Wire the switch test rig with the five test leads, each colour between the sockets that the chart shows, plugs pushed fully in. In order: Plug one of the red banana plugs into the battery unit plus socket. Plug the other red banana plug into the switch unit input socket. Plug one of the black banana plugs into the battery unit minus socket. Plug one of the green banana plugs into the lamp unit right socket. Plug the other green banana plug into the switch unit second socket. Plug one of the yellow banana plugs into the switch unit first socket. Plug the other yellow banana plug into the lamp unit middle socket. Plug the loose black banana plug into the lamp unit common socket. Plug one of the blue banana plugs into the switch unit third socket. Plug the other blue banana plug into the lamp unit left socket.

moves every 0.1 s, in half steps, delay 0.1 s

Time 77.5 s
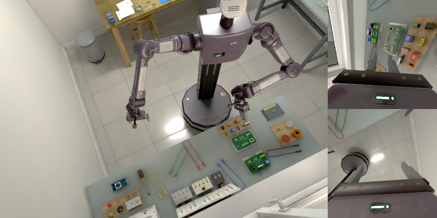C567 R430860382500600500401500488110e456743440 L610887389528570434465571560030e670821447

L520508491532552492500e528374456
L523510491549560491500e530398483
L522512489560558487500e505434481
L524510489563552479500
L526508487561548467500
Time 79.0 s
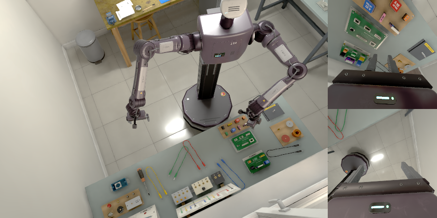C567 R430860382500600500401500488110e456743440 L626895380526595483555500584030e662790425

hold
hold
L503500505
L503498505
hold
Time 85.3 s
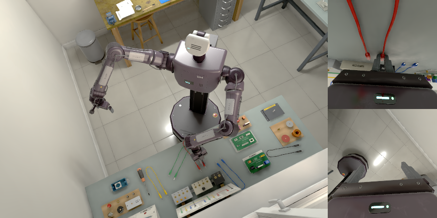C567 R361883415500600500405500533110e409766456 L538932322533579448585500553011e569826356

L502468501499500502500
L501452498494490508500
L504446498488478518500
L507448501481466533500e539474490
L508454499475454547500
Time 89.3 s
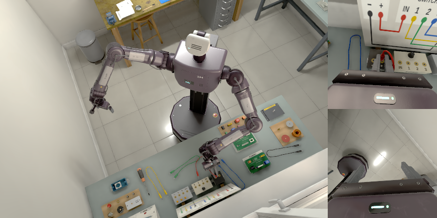C567 R361883415500600500405500533110e409766456 L556916298534561428409500458011e608839367

L503512503502500501500
L503508503
hold
hold
L502512504500500500500
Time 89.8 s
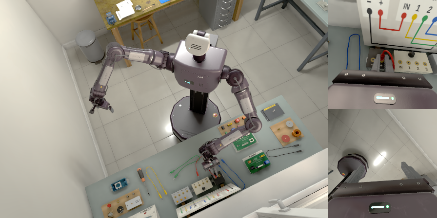C567 R361883415500600500405500533110e409766456 L556918298533560428409499458011e607839366

L502518504497500497500
L502522504
L502526504
L503530503503502503500
L503532503
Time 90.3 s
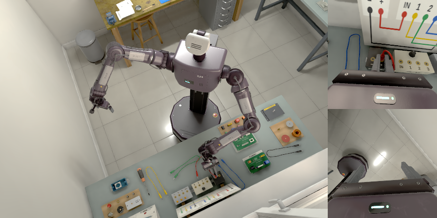C567 R361883416500600500405500533110e409766456 L556919298535557426410499457011e605839366

L502528501
L503518503
L503512503
L502504504
L502500504
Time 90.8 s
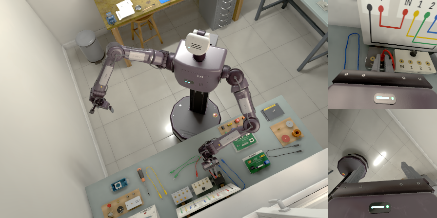C567 R361883415500600500405500533110e409766456 L556921298534557426409499458011e605838365

L502496504
hold
hold
hold
L500496503500500500510
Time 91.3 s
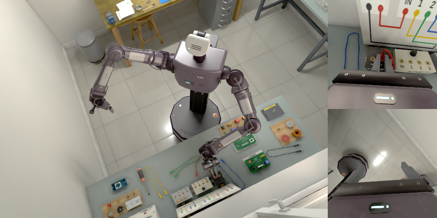C567 R361883415500600500406500533110e409766456 L556921298533559426409499458011e606838366

L500496503500500500508
hold
hold
L502498504
L496490515
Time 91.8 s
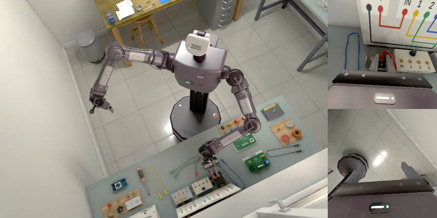C567 R361883415500600500405500533110e409766456 L556920298533559426409499458019e606838366

L490480528500500500511
L482468545501500498500
L477458556503502497500
L479458555510520482500
L486462545517540463500
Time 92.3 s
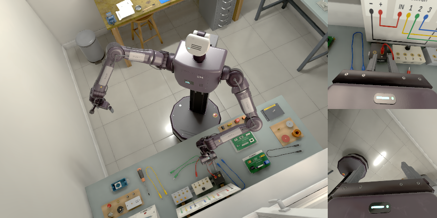C567 R361883415500600500405500533110e409766456 L551912309533560427408503461030e609842370

L491468534520552450500
L493474525522556448500e496490492
L490478518522560448500e494480482
L486482517522562448500e493472477
L481486513522562448500e489464476
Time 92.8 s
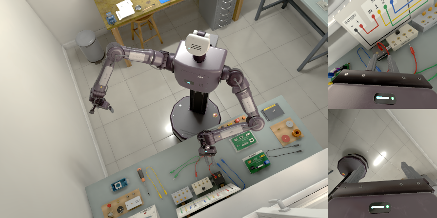C567 R361883415500600500405500533110e409766456 L548905316521561424414549515030e611840369

L476490511522560448500e482462468
L474494510520560447500e472460467
L472496509519560448500e470456468
L473496504517558447500e466458469
L472498503516560446500
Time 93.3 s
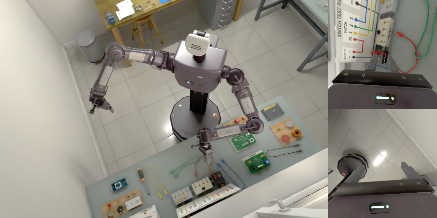C567 R361883415500600500405500533110e409766456 L540903319510567427471572563030e607829362

L472500503513560443500
L472500503510560444500
L470502502510560444500
L470506502508560442500
L472510500508558442500e440474485
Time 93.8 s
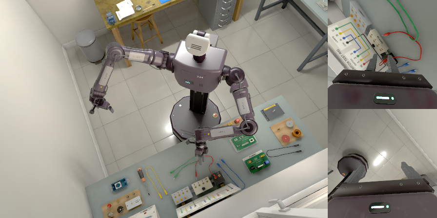C567 R361883415500600500405500533110e409766456 L532904319507571430547560565030e596821356

L474514500507558441500e439474486
L476518498505556443500e437480492
L478524498505554443500
L484530495505548450500
L488536493506538461500
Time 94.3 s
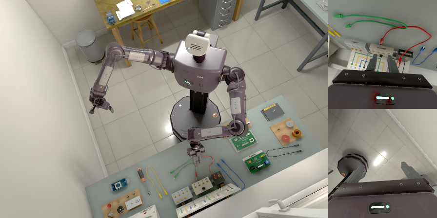C567 R361883415500600500405500533110e409766456 L525909318508570430595515527030e580815353

L494536492503524477500
L498532493502512491500
L503518497
L503506500
L503500503
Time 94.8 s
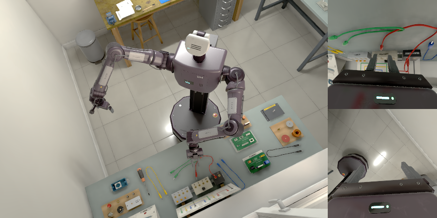C567 R361883415500600500405500533110e409766456 L523917316508571430599500512030e574816353

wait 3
L502498501
hold
hold
L501508483500500500496
L502518463
L503534448500502500500
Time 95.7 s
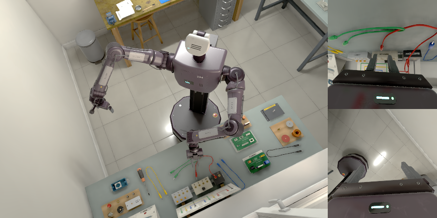C567 R361883415500600500405500533110e409766456 L523918315508571430599500512030e573816353

L504544444e491530508
L504544460498502499500e495536509
L504536483e498534509
L502528494e498530509
L503520500e499522507
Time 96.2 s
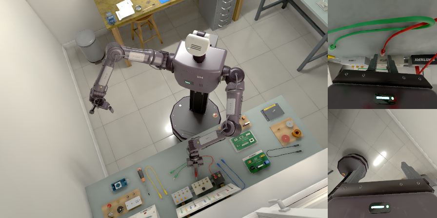C567 R361883415500600500405500533110e409766456 L523929303508571430599499511026e572823355

L502510501e499512504
hold
hold
L503502500502500501474
hold
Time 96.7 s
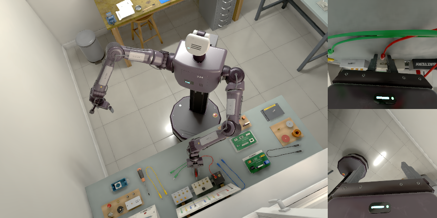C567 R361883415500600500405500533110e409766456 L523931303508570429599500511025e572826356

L503500500500500500500
hold
hold
hold
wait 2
L502482501
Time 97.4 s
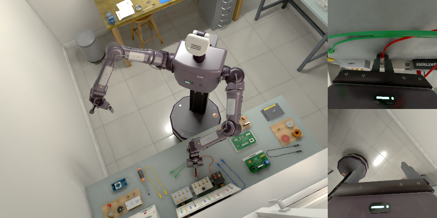C567 R361883415500600500405500533110e409766456 L523931303508571430599500510011e573825356

L502462501499498502500
L502444501500490510500
L504436501500480518500
L507436501502464533500
L509440502505450548500
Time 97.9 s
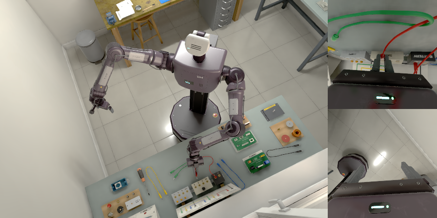C567 R361883415500600500405500533110e409766456 L523921303508571430598507518011e578821354

L510446503506442556500e549502504
L512450502507440558500e545504505
L510452503509438556500e541510507
L510454503509436556500e536512509
L512456504507436555500
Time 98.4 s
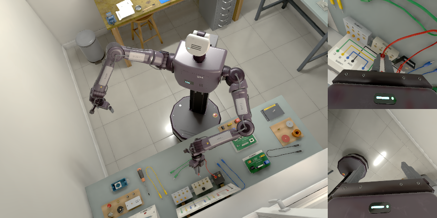C567 R361883415500600500405500533110e409766456 L525906303505579439561546564011e593822355

L515458504505434553500
L519460505505432553500
L522462505502432551500
L526466503499430548500e521508509
L530470501499428546500
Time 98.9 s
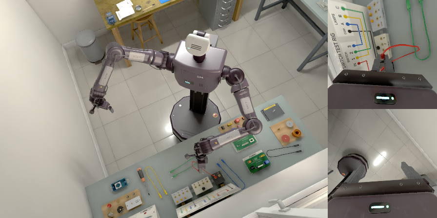C567 R361883415500600500405500533110e409766456 L529895304500583445484555582011e603825359

L531476494495426545500
L531482487490426544500
L530488478487426541500
L527492470483426540500
L522500464477426538500
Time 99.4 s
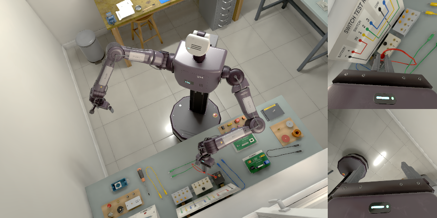C567 R361883415500600500405500533110e409766456 L537889301505580441418537543011e607829361

L519508461475426537500e470524502
L516522461473428533500e462526500
L518538465474432528500e459530503
L512564479481448520500e465526502
L505580494487466513500e470518502
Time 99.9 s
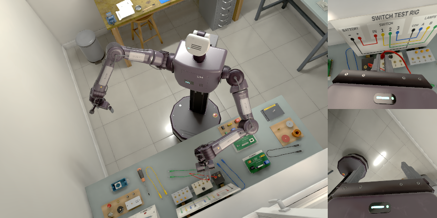C567 R361883415500600500405500533110e409766456 L541894290525570433404508473011e599837362

L501574506492484506500
L498558512
L497542513
L497528513
L498514509
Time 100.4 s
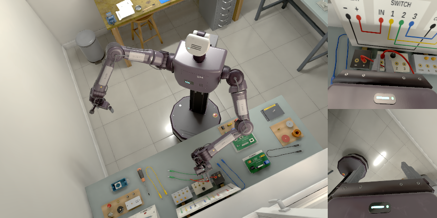C567 R361883415500600500405500533110e409766456 L541912291531568434409501458011e594840363

hold
hold
hold
L504504501503500503500
L506508499505500504500
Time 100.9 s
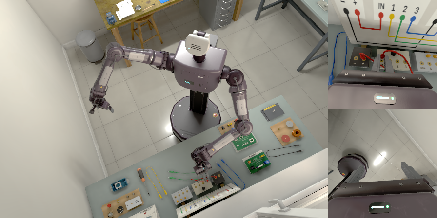C567 R361883415500600500405500533110e409766456 L541914292531568434409500458011e594841363

L506510499503500503500
L503510500
L502508501
L502508501
L502510501
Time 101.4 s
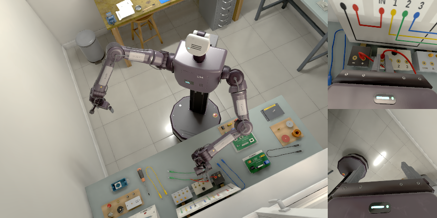C567 R361883415500600500405500533110e409766456 L541917291530570435409500458011e594841363

L503510503
L503508503
hold
hold
hold
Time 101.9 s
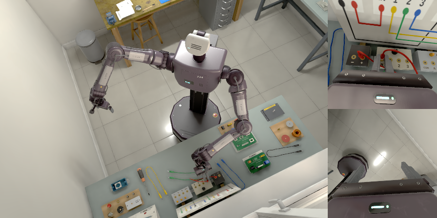C567 R361883415500600500405500533110e409766456 L541918291530570435409500458011e593841363

L503510503500500500500
L503518505498500499500
L502522504
L503524503
L503526503
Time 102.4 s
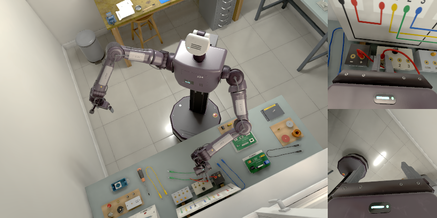C567 R361883415500600500405500533110e409766456 L541920291531568433409500458011e592841363

L504528501
L504528501504502501500
L504520501
L503510503
L503504503e498496496
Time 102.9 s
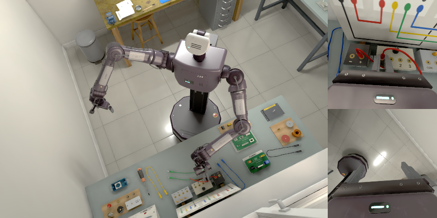C567 R361883415500600500405500533110e409766456 L541921291531567433409500458011e591841363

L503498503
L503496503
hold
hold
hold
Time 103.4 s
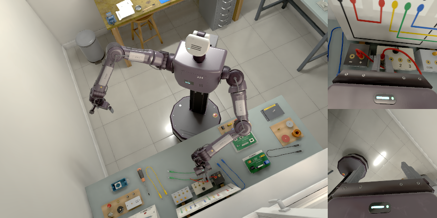C567 R361883415500600500405500533110e409766456 L541921291530569434409500458011e592841363

hold
L502496504500500500510
L502496504500500500508
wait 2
L502496504
L495488516
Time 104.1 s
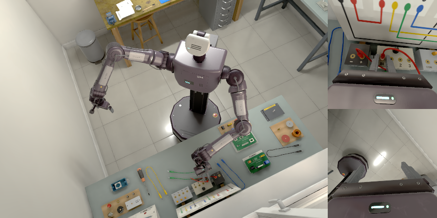C567 R361883415500600500405500533110e409766456 L541921292530568434409500458019e592841363

L488478531500500500511
L481466549e512528520
L475454562500504500500e516538531
L476450561497508500500e520530526
L484452554497514500500e522518520
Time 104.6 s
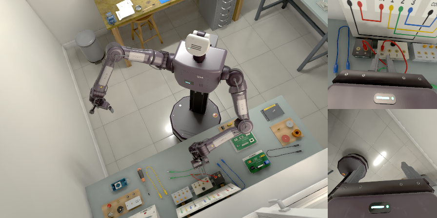C567 R361883415500600500405500533110e409766456 L536912303528569433408499461025e596846367

L510464544500514497500
L543478535501514493500
L576488533504518485500
L600492535509522479500
L613494535516524477500
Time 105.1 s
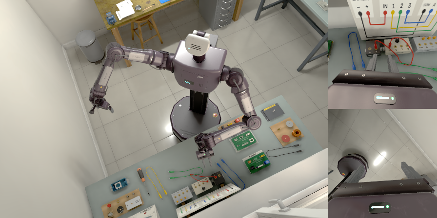C567 R361883415500600500405500533110e409766456 L546905314523568430403507476030e609847374

L616496535521526474500e579456526
L616498535524526471500e570446521
L616500532525526469500e564438523
L614500531529526467500e558438524
L614500531529526467500
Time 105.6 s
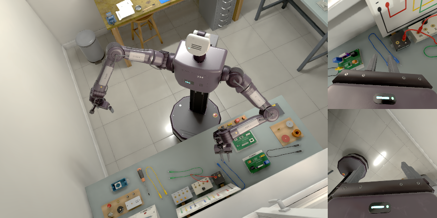C567 R361883415500600500405500533110e409766456 L577904323525575439406535505030e632834381

L611500531531526466500
L611500531531526466500
L609500527532526467500
L609500527534526468500
L608500529535524467500
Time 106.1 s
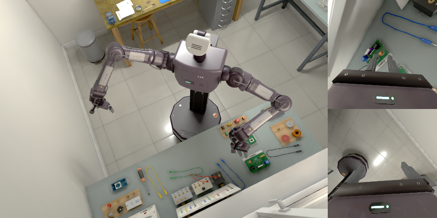C567 R361883415500600500405500533110e409766456 L607904331537581454427556540030e644818390

L608500529536524468500
L605500529538526472500
L607502527538526472500
L607502527540524473500
L607502527541522474500
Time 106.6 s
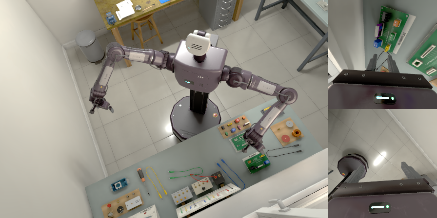C567 R361883415500600500405500533110e409766456 L636904338551581472458552574030e650807397

L607504527543522478500
L607508527544520481500
L608510529542518483500
L610512530542514483500
L611518531538510485500
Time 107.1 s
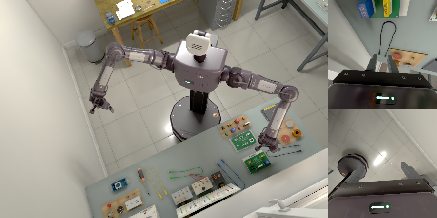C567 R361883415500600500405500533110e409766456 L666906345563577494481523596030e651805399

L610524530533506488500
L601530525523502493500
L582534523515500497500
L556534517508500496500
L529530508
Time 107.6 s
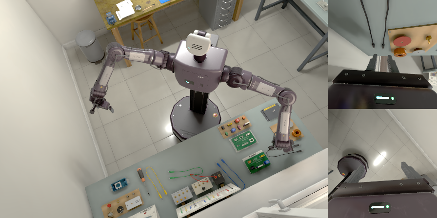C567 R361883415500600500405500533110e409766456 L692914351569571511485500599030e649810397

L510516503
hold
L499498502
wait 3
L499498502
L497498500500498500500
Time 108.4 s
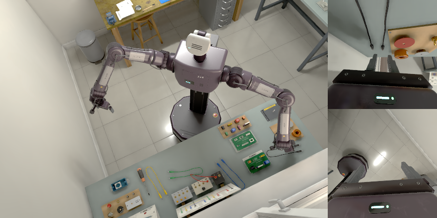C567 R361883415500600500405500533110e409766456 L695918352570571510486500599030e649813396

hold
L499500502
hold
hold
L522504508500500500489
L545512511500498500500
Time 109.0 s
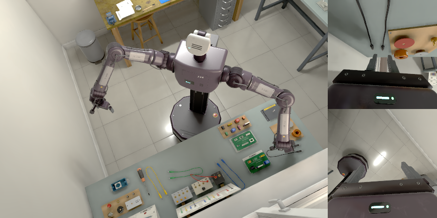C567 R361883415500600500405500533110e409766456 L694918352570571511485500599030e648813395

L565526515500496500500
L574538514499494502500
L560540512
L535538508
L516530505
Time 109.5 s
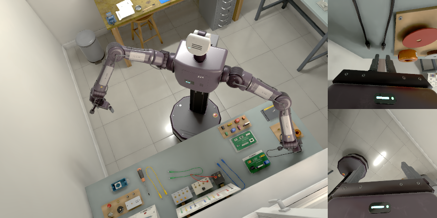C567 R361883415500600500405500533110e409766456 L710926355569571514481499598019e646821394

L503522503
L487512500
L474504497
L473500496
L474502497
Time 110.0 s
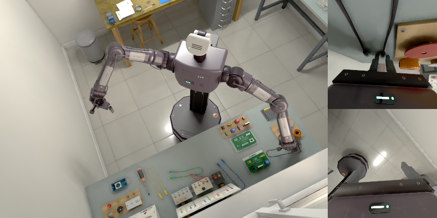C567 R361883415500600500405500533110e409766456 L710931354569571513481500598019e644825393

L483502499
L490502500e496502492
L494502501500500500500e495502491
L494502501500500500481
hold
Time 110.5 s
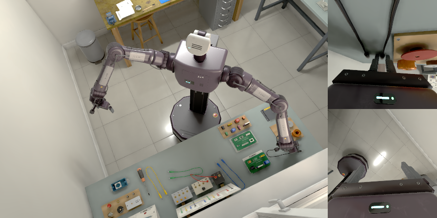C567 R361883415500600500405500533110e409766456 L707931354570570514481500598019e643825392

L497502500
hold
hold
hold
hold
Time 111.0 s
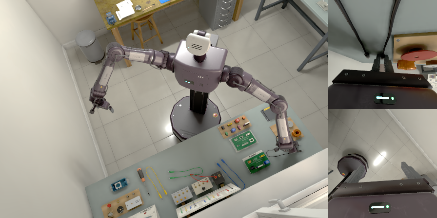C567 R361883415500600500405500533110e409766456 L706931354570570514481500598011e643825391

hold
L499484502500500503500
L499464502499500504500
L499440502498498506500
L494426501498496509500
L488408496494492513500
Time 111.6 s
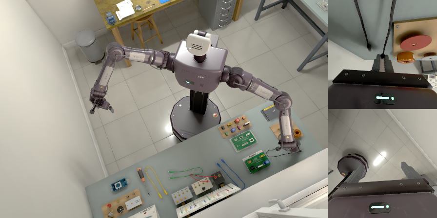C567 R361883415500600500405500533110e409766456 L705922354567573513481500598011e647818394

L481398492490490518500
L474394487486488520500
L470392486481484520500
L469394485475482524500
L467396483473480524500e507442552
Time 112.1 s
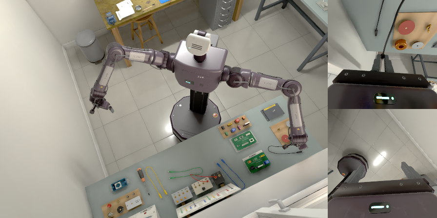C567 R361883415500600500405500533110e409766456 L699895350552585510469508595011e652797403

L467398483470478524500e505456553
L469400485469476526500e503462557
L472400487466474526500e500466557
L476400488464474525500e499474558
L479400488463474527500e495472560
